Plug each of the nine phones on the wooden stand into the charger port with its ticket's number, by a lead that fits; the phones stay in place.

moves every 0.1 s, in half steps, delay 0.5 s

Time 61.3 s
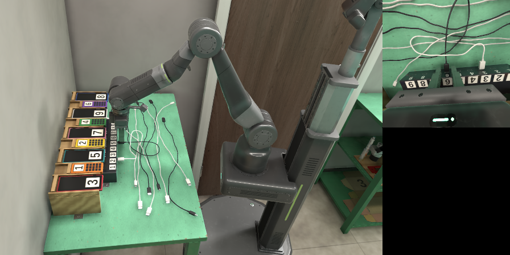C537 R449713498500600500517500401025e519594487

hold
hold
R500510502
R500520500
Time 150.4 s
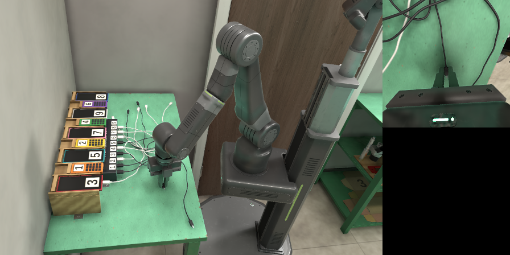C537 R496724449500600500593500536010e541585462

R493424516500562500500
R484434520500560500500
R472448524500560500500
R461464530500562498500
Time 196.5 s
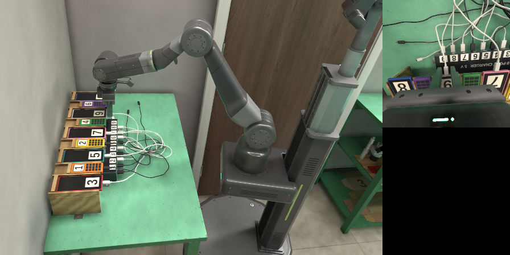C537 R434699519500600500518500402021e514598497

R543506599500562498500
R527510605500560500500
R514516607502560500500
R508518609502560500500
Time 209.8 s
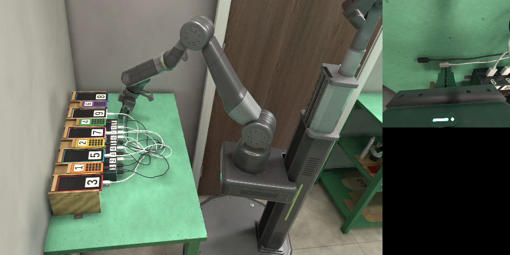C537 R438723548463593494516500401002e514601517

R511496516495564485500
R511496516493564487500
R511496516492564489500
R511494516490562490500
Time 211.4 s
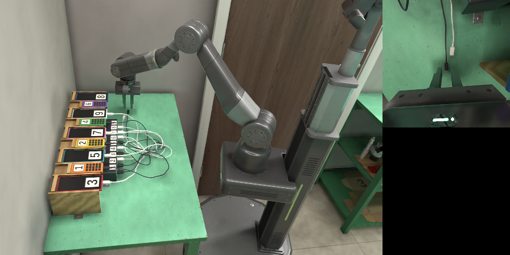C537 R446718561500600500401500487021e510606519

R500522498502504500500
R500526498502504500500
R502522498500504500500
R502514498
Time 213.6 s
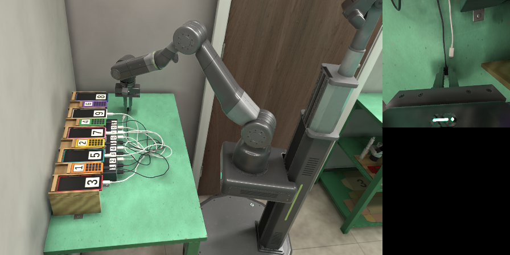C537 R446719560500600500401500487010e510606520

R506452480502436500500
R504462471500436500500
R504474458500436498500
R500484451500436500500
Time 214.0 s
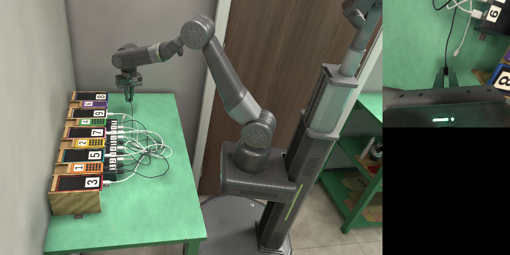C537 R447705560500600500416499446010e516600517

R497492444500436500500
R494498440500438500500
R485506444500448500500
R474514454500460500500
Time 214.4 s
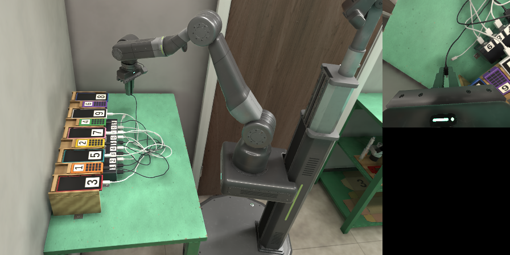C537 R448695555500600500451500413010e520595514

R461522469500476500500
R452524483
R457518490
R470508494
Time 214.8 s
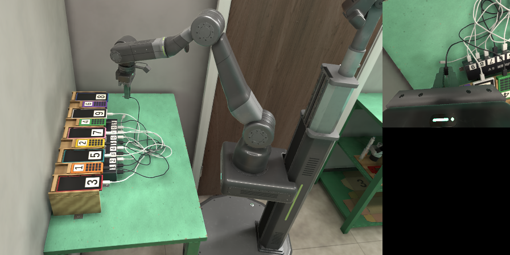C537 R447693544500600500498500400010e522593508

R487500497
hold
hold
hold
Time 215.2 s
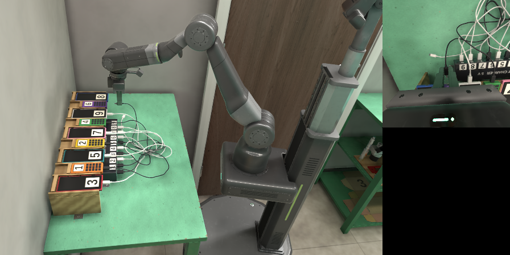C537 R439697537500600500517500402010e516597505

R494498499
R487498498498500500500
R483498495498500502500
R481498496
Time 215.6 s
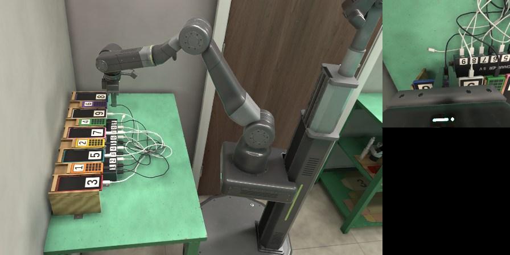C537 R435699536500600500517500401010e513600505

R479498496501500504500
R479500496499500504500
R483498497
hold
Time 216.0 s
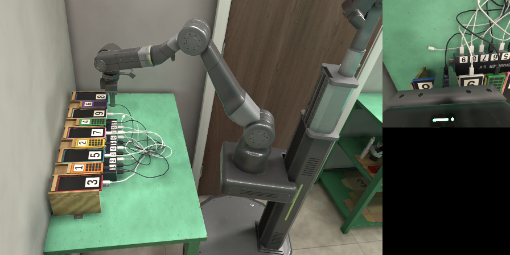C537 R433698536500600499517500401010e512600505

hold
R494498499501502504500
R502498500502502502511
R502498500
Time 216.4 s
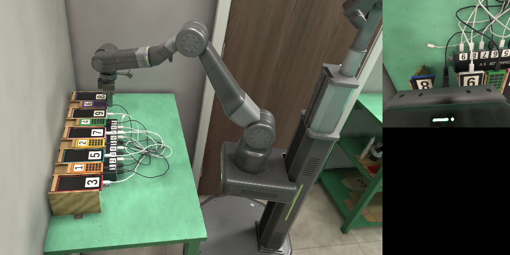C537 R431698535500600499517499402010e510602505

R502498500
hold
hold
R504498499500500500500
hold
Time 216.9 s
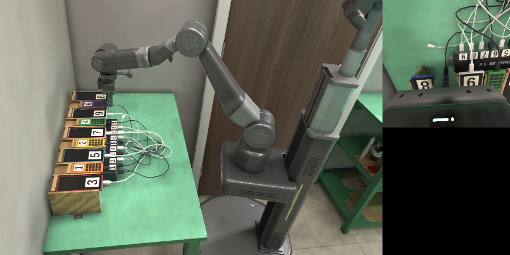C537 R431698535500600499517499401010e510602505

hold
hold
R511480504500502500500
R520464508500510500500
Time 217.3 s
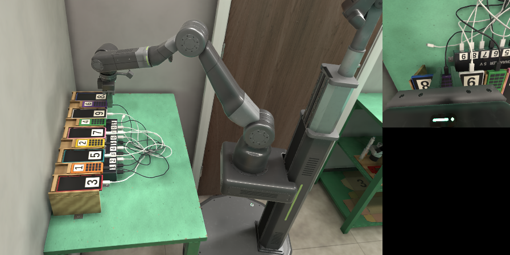C537 R431698535500600500517500401021e510602505

R526470519500530500500
R528488529500550500500
R531500534500560500500
R531504534500562500500
R530506535500562500500
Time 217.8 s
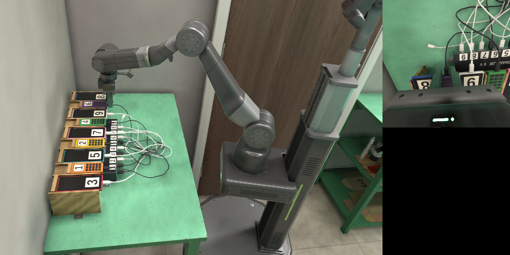C537 R431697535500600500516500401021e511601505

R526510529500562500506
R521518524500562500500
R516524519502562500500
R509532513502562500500
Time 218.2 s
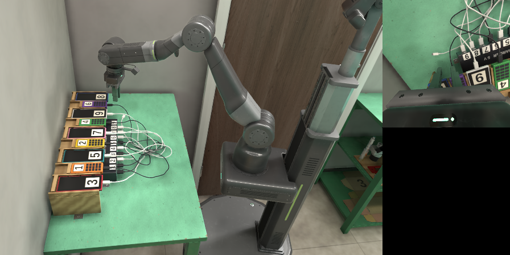C537 R437694541500600500484500401021e515598507

R504536507500562500500
R501542504500562500500
R500546502500562500500
R498548500500562500500
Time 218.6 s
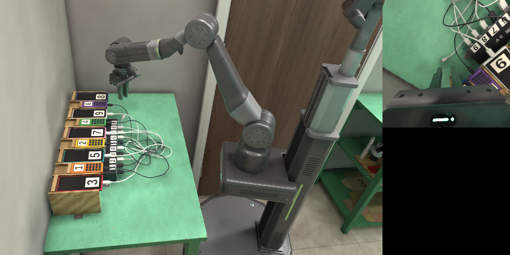C537 R443696548500600499440499420021e517597511

R498546500500560500500
R498542498500548502500
R500534498500534502500
R502520498500518500500
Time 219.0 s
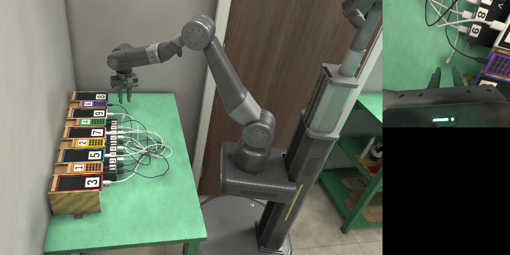C537 R444705550500600500410500456027e515599513

R502506500500506500500
hold
hold
hold
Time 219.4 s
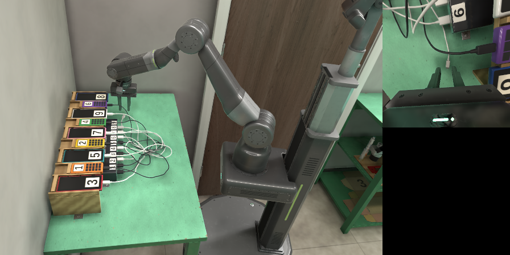C537 R443715550500600500400500497027e510604514

R500508498500504500500
R499520496500508500500
R499526496500508500500
R502524498502506500500
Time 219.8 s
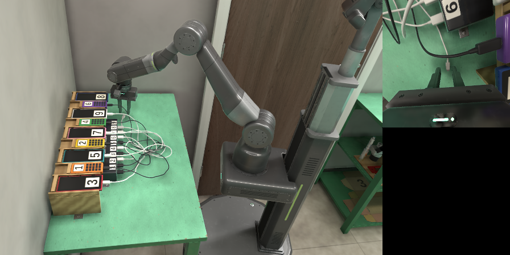C537 R443718550500600500400500506027e509605514

R502514498
R502504498500502500500
R502498500
R502498500500500502473
R502498500
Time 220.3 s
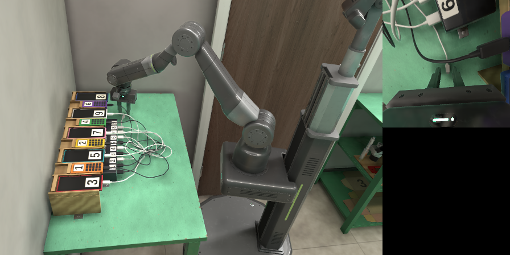C537 R443722550500600500400500510027e507607515

R502498500500500500500
hold
hold
hold
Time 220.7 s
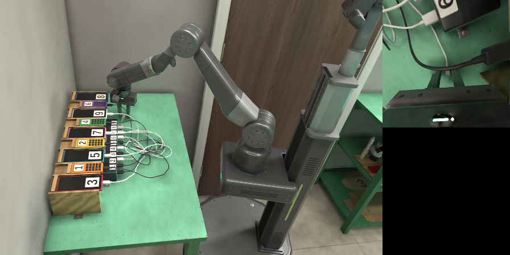C537 R443724550500600500401500512027e506608515

hold
hold
R502476500500494500500
R502458500500486500500
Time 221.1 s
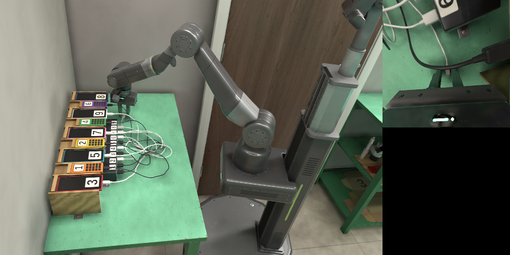C537 R443724550500600500401500512012e507608515

R504454501500466500500
R507464505500446500500
R507468505500438500500
R509468504500438500500
R509468504500438500500
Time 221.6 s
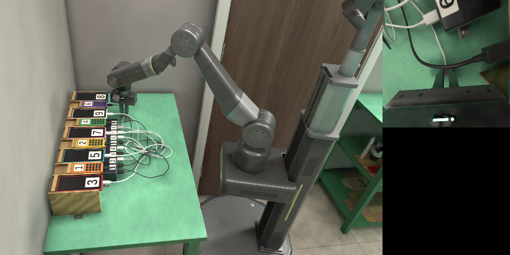C537 R443722550500600500400500510010e507607514

R507466505500436500500
R507466505500436500500
R509468504500438500500
R509468506500438500500
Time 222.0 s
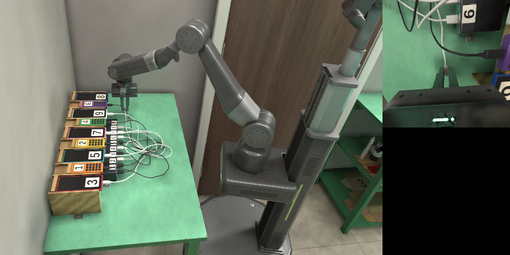C537 R444714551500600500403500475010e511603514

R509468506500436500500
R507470505502436500500
R505468503502436500500
R500468500500436500500
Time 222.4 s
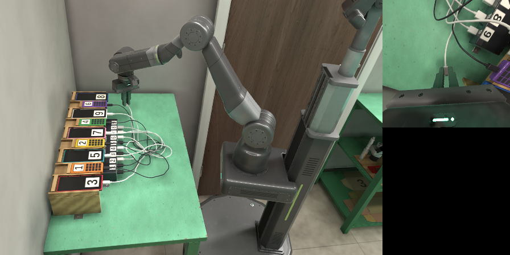C537 R445707552500600500426500433010e515600514

R491472498500440500500
R478484494500450500500
R468498492500464500500
R457512490500480500500
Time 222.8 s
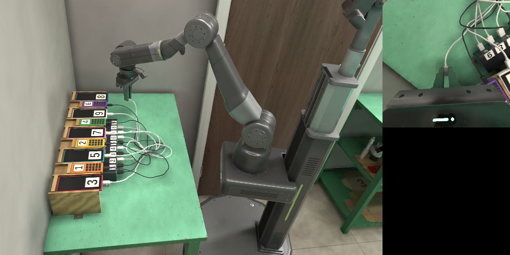C537 R447700554500600500465500406010e518597514

R451520490
R458518492
R472508493
R487500497
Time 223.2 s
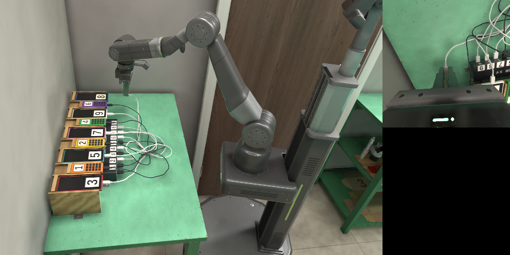C537 R444695553500600500508500400010e518597513

hold
hold
hold
R493498497
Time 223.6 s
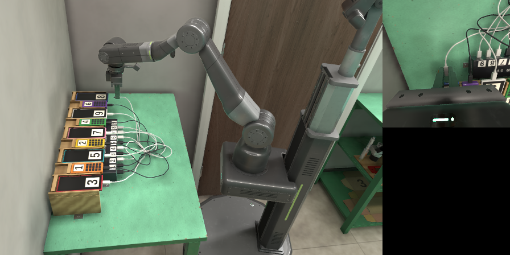C537 R434699552500600500517500401010e511603513

R485498497
R481500496
R478498494500500502500
R478498494499500504500
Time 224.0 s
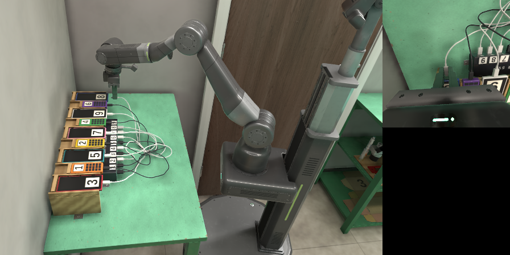C537 R432699551500600500517500401010e509604513

R481498496
R483498495
R483498497501500506500
hold
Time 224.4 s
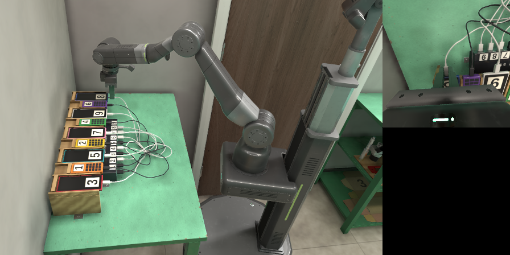C537 R429699551500600500517500401010e507606513

hold
R493498497501500504500
R502498500500500502511
hold
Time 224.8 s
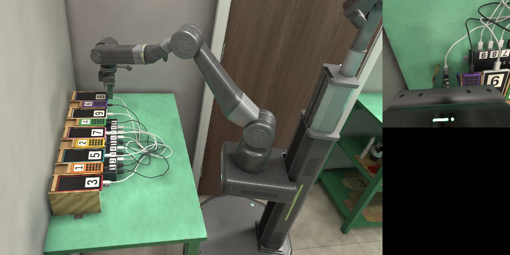C537 R428699550501600499517499401010e506608513

R502498498
hold
hold
hold
hold
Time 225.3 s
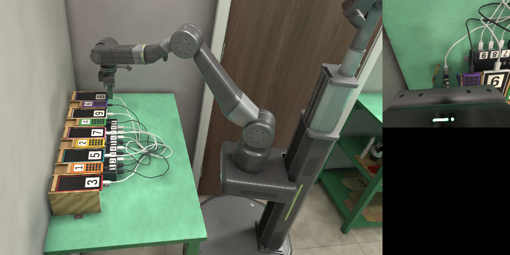C537 R428699551501600500517500402010e506608513

R502498500
hold
R504494499
R510480500
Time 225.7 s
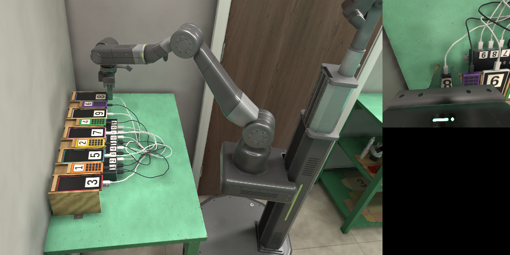C537 R428699550500600500517500402021e506607513

R516458501
R529434500
R541420500502500500500
R557418499
R569424496
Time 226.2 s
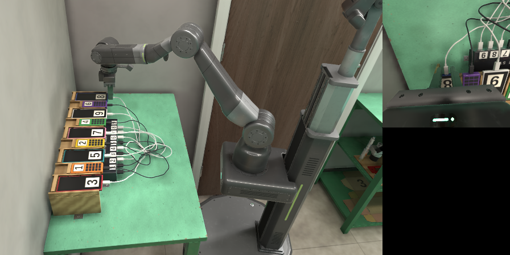C537 R428698550500600500517500402021e507607513

R575434497
R575446497
R561460498
R542472498
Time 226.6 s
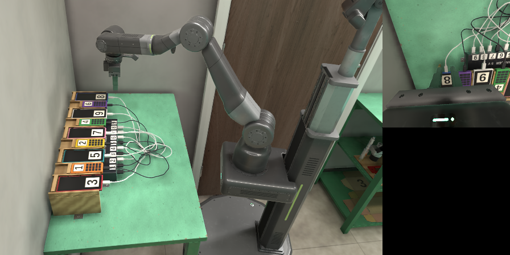C537 R435684551500600501517501402021e514600512

R522486498
hold
hold
hold
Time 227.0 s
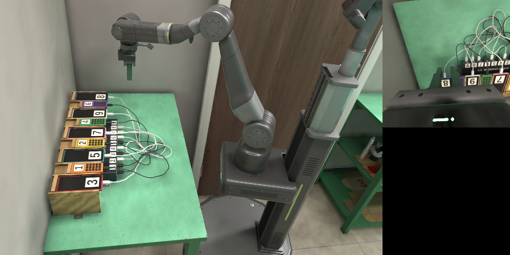C537 R451671550500600501517501402021e529588509

hold
hold
hold
hold
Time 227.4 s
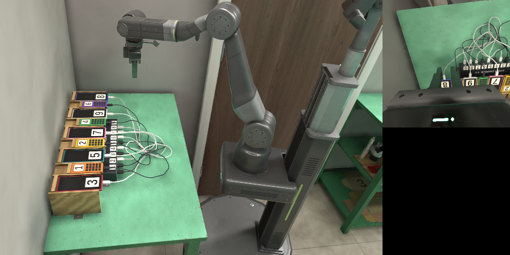C537 R455668550500600501517500402021e534585508

hold
hold
hold
hold
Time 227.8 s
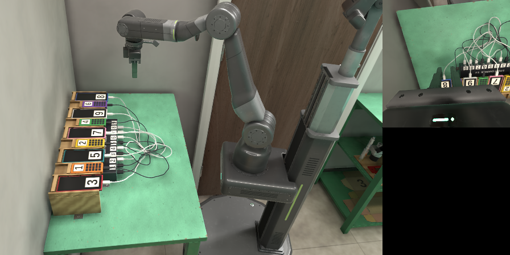C537 R455668550500600501517500402021e534585508

hold
hold
hold
hold
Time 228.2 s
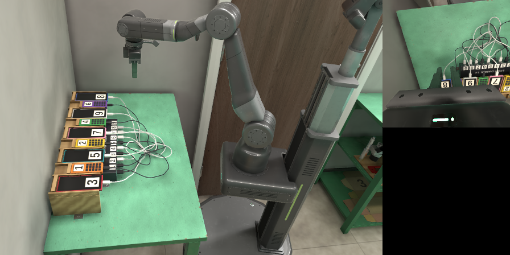C537 R455668550500600501517500402021e534585508

done
